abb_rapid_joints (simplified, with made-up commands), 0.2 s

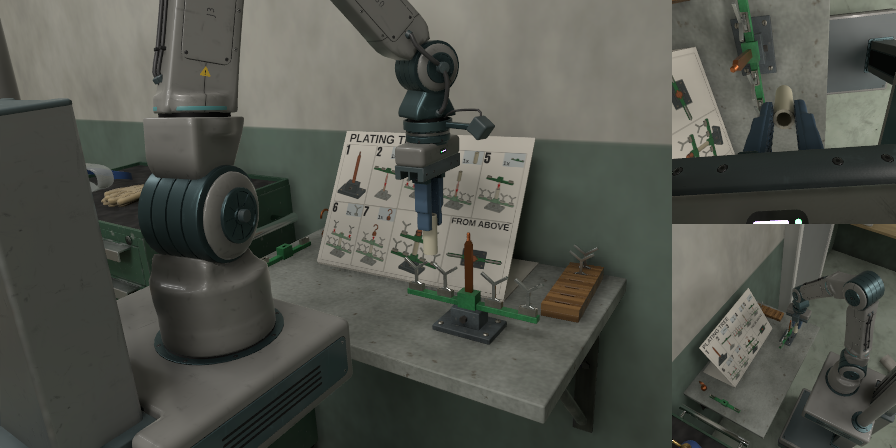R joints -10 9 -36 132 7 42 60, 373 -135 197, -1 0 -100, -100 1 1, 20. Torso joints 586. Base. Camera -352 -546 477, 73 60 -32, 61 -79 -8
MoveAbsJ [-10.2,8.6,-35.8,131.6,7.3,42.4,59.6], v10, fine, tool0;
g_MoveTo 20.0;
Set_torso [585.8];
Set_base [0.0,0.0,0.0];

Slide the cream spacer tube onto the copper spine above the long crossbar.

MoveAbsJ [-7.6,10.1,-36.5,123.8,7.6,49.1,56.8], v300, fine, tool0;
g_MoveTo 17.4;
Set_base [-0.1,0.0,0.0];
